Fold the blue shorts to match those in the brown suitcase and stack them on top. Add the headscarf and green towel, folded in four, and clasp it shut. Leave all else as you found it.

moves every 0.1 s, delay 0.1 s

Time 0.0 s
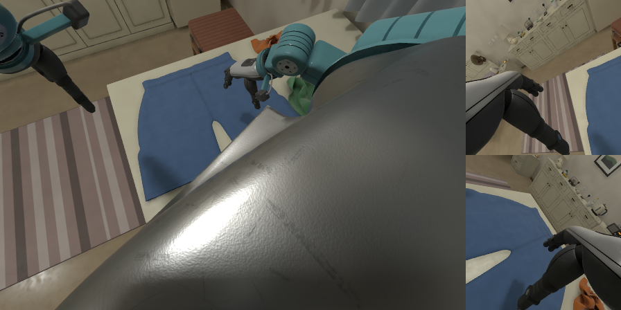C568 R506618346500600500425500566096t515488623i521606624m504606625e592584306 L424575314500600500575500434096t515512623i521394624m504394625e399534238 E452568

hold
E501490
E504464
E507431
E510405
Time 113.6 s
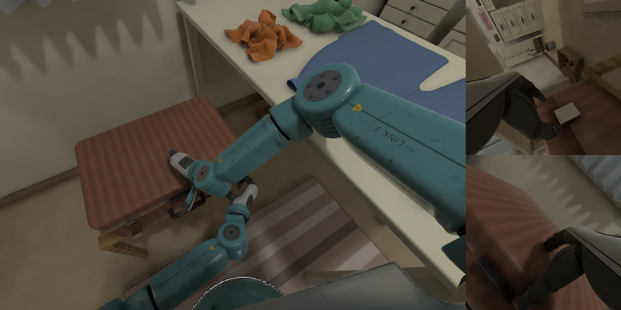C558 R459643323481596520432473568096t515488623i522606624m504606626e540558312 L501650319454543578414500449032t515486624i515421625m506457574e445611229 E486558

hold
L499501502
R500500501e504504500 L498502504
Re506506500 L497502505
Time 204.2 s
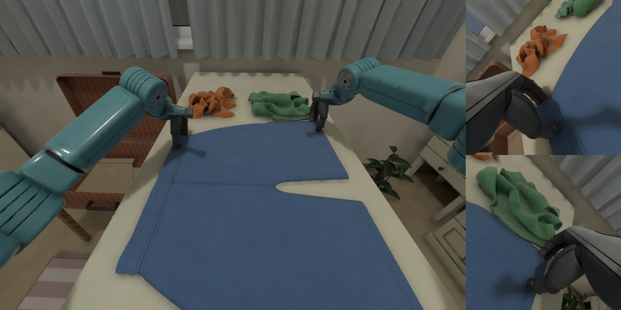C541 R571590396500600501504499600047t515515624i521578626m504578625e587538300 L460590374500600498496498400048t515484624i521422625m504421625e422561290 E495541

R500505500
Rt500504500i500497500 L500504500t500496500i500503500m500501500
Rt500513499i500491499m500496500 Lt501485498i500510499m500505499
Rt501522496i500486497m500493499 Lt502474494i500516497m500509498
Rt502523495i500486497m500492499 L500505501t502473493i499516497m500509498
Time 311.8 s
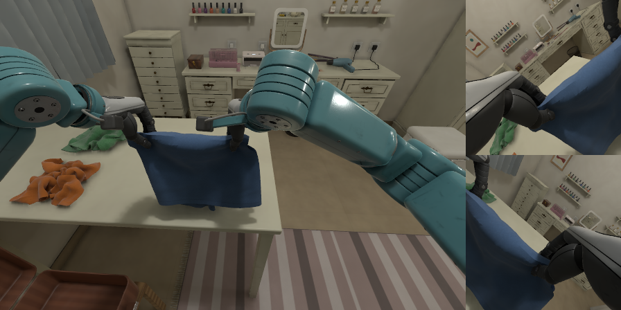C541 R500567338485598517491482598003t517536624i521554626m506553625e574559306 L452567340512598517487518403003t517463624i521445625m506445626e392566277 E495541

hold
Rm499486492
hold
B501500503
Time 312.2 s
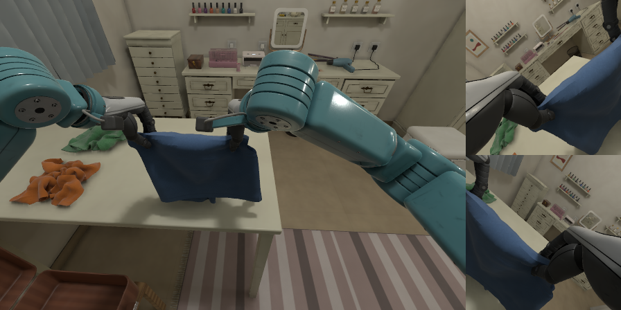C541 R500567338485597517491482598003t518536625i522553626m509553625e574560306 L452567340511598517487518403003t517463624i521445625m506445626e392566277 E495541

Rm496486493 B501500510
B501500518
L499499500 B501501526
B501501533
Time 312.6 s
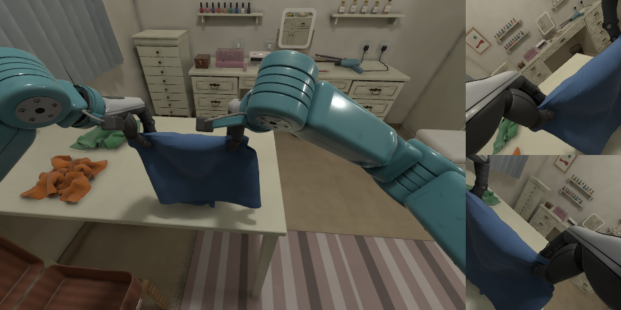C541 R500567338485597517491482598003t518536625i522553626m509553625e574560306 L452567340511598517487518403003t517463624i521445625m506445626e391566277 E495541

B501501540
B502501546
B502501552
B502501558
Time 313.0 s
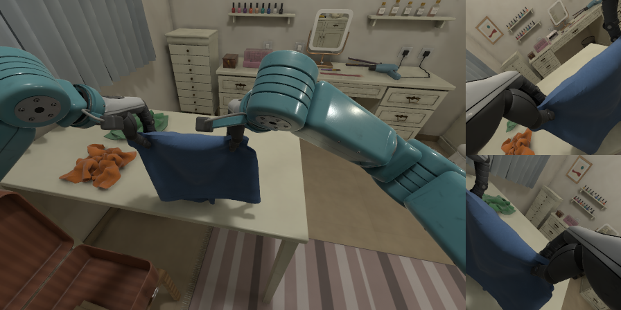C541 R500567338485597517491482598003t518536625i522553626m509553625e574560306 L452567340511598517487518403003t517463624i521445625m506445626e392566277 E495541

B503501564
B503501568
B503501572
B503502575
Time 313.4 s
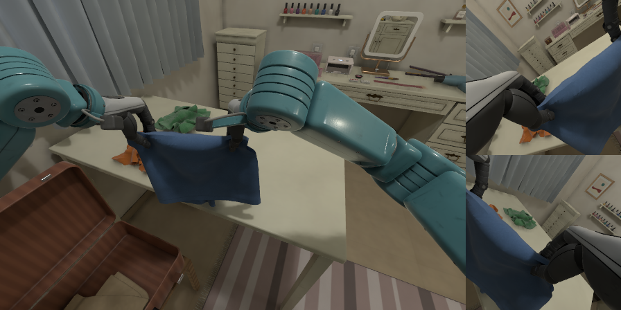C541 R500567338485598517491482598003t518536625i522553626m509553625e577559304 L452567340511598517487518403003t516463624i521445625m506445626e394566280 E495541

B503502578
B503502580
B503501581
B503501581
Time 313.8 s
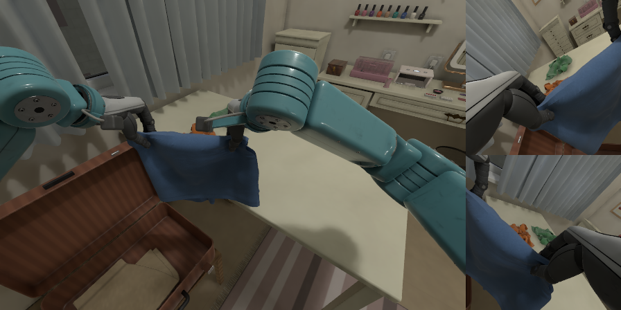C541 R500567338485598517491482598002t519536625i522553626m509553625e574559306 L452567340512598517487518403003t516463624i521445625m506445626e392566277 E495541

B503502581
B503502580
B503502578
B503501575
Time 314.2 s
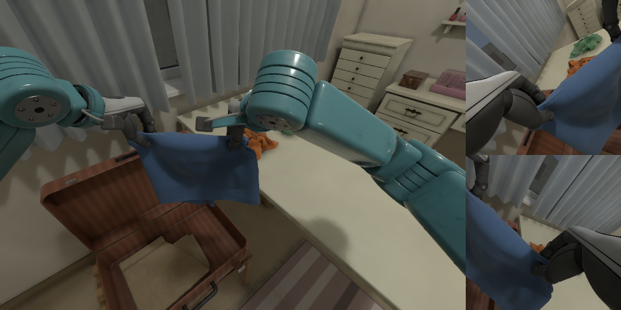C541 R500567338485598517491482598002t519536625i522553626m509553625e574559306 L452567340512598517486518403003t516463624i521445625m506445626e392566277 E495541

B503501572
B503501568
Lt505462480 B503501564
B502501559
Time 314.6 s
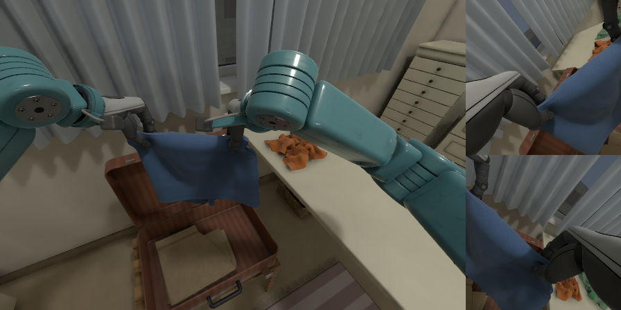C541 R500567338485598517491482598002t519536625i521553626m509553625e574559306 L452567340512598517486518403003t515463624i521445625m506444626e392566277 E495541

B502501553
B502501547
B502501541
B501501534
